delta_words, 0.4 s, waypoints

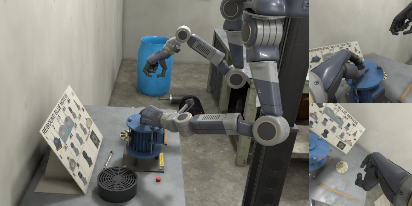R 32 597 1530, 0 100 0, -100 0 3, 9, tips 17 30 106, 18 64 108, 7 43 74, -10 40 66, -21 39 60. L 16 685 1294, -19 69 70, 84 48 -24, 3, tips 15 -38 125, 23 -55 125, 6 -57 126, -10 -40 66, -21 -39 59. Base. Camera 898, 2 43 90, 100 -5 0

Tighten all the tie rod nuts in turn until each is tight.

R left 10 down 36 near 81 ccw 6 close 1t500500500i500500500m500500499r500500499l499500499 L down 16 near 1 tipnear 1 tipright 1 close 3t500500500i500500499m499509498r500500500l500500500 B500500500
